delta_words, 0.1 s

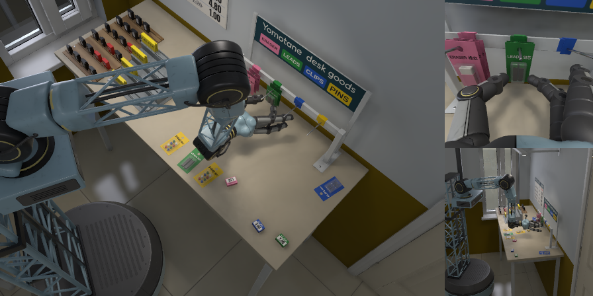R 201 1123 838, 72 11 68, 69 0 -73, 37, tips 0 -32 176, 30 107 171, 0 28 178, -30 94 176. Base. Camera 2087, 3 86 50, 100 -4 0

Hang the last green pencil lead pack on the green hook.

R left 1 open 2t500500500i500513490m500503500r500520489 B500500500
